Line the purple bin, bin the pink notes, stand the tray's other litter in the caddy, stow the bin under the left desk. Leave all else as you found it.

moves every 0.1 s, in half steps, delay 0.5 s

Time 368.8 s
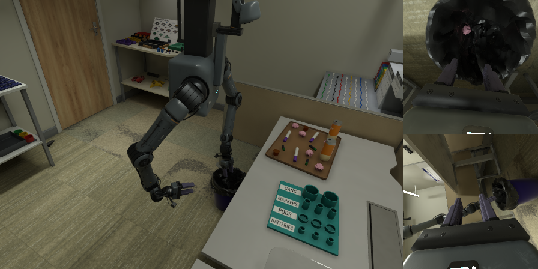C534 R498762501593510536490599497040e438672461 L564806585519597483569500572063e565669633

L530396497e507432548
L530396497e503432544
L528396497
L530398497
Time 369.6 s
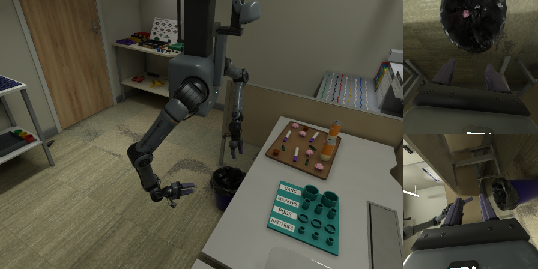C534 R498762501593510536491599497040e438672461 L576760584519597483569500572070e572639656

L544402497
L552406497
L562412497
L572420496
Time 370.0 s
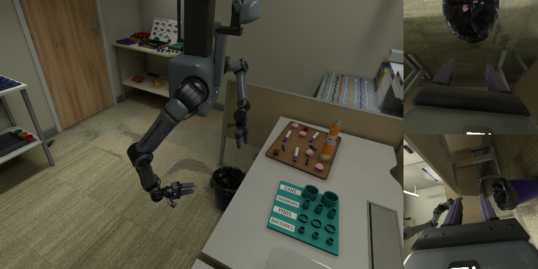C534 R498762501593510536491599497040e438672461 L582738584519597482569500572070e569627663

L580430494e526478489
L588440492e532484483
L596450492500500500500e534490479
L600462492e537496473
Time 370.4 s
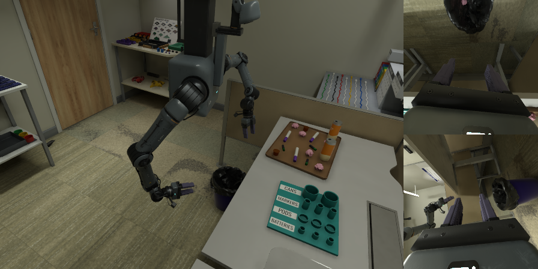C534 R498762501593510536491599497040e438672461 L592717583519597482569500572070e570619664

L604470492e541496469
L606474491
L606478493
L606482493
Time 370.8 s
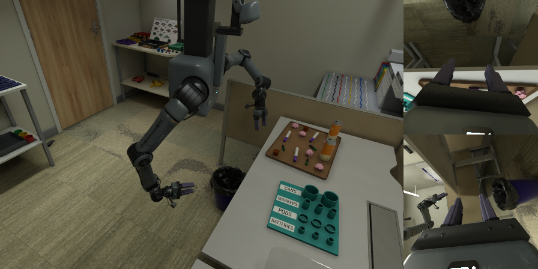C534 R498762501593510536491599497040e438672461 L610702582519597482569500572070e576615661

L606484491
L606488491
L606494491e547498441
L608502493e546496435
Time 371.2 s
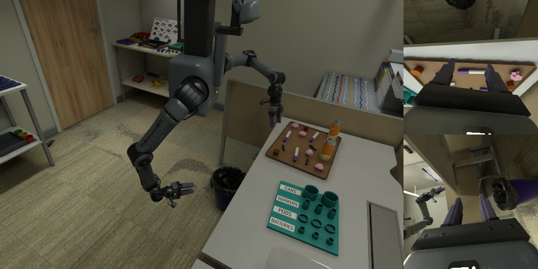C534 R498762501593510536490599497040e438672461 L633695580518597482569500572070e585615653

L596510494e544498433
L564520496
L534524499
L512522502
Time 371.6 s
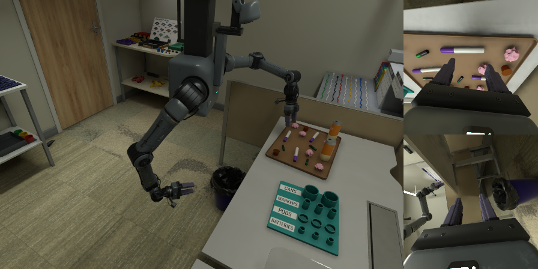C534 R498762501593510536490599497040e438671461 L656692578518597482569501572070e595615641

L502512502
hold
hold
hold
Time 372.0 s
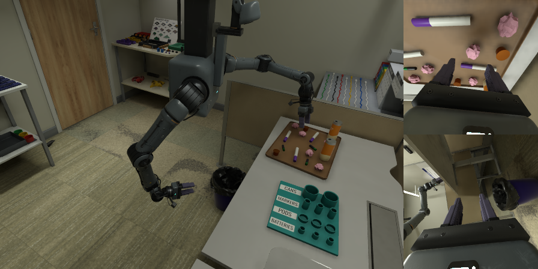C534 R498762501593510536491600497040e437672461 L674695577518597482569501572070e602616630

hold
hold
hold
L502500500
